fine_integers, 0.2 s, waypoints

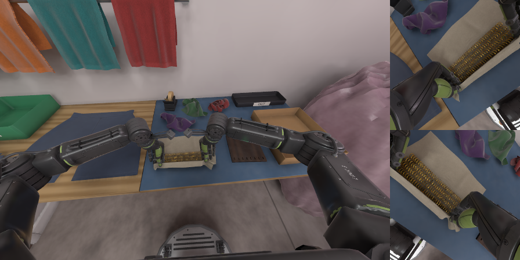R 422 -67 817, -45 -2 -89, 88 18 -44, 0, tips 15 40 125, 21 51 126, 4 49 126, -13 47 122, -28 49 109. L 411 137 817, -45 -2 -89, -89 10 45, 0, tips 16 -40 125, 24 -52 126, 4 -49 126, -12 -47 122, -28 -49 109. Base. Head -3 46. Camera 103 -4 1344, 69 -4 -72, -5 -100 0
42167,-6687,81739,-17687,-21233,4366,0,1453,3987,12501,2086,5073,12572,413,4928,12580,-1273,4701,12182,-2781,4870,10938,41070,13745,81658,18485,-20372,-4193,0,1630,-4014,12507,2386,-5166,12612,358,-4875,12550,-1238,-4673,12189,-2771,-4924,10947,0,0,0,-507,8051

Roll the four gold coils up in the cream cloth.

42862,-6674,81662,-17354,-20816,4920,50,1696,6209,11622,1952,3638,11997,466,4409,12295,-1273,4694,12183,-2769,4945,10937,41797,13839,81707,18127,-19938,-4770,0,1701,-6299,11551,2004,-3801,12026,481,-4328,12201,-1238,-4736,12170,-2761,-4952,10946,25,-47,-4,-507,8051
